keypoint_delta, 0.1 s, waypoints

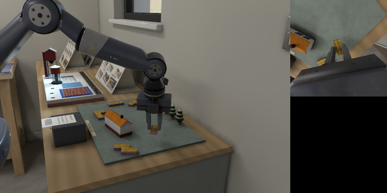R 37 377 767, 3 99 15, 99 -1 -15, 24. Base. Camera 452, 0 33 94, 100 -1 0

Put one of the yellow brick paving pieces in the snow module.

R500492500506500500493500502 B500500500
